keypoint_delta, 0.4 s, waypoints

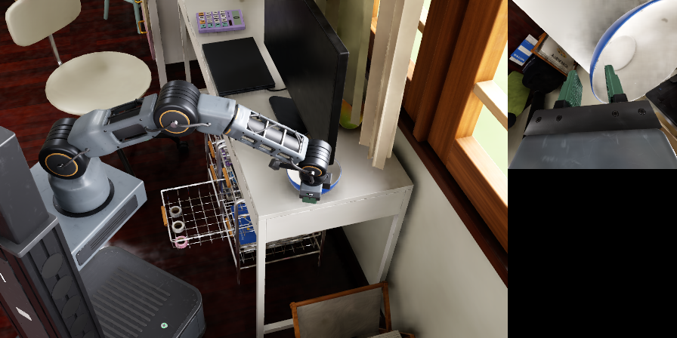R 148 1095 988, 4 95 30, 17 -31 94, 39. Camera 1911, 0 71 70, 100 0 0

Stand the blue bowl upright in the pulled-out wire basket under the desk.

R500501500507488537493512464
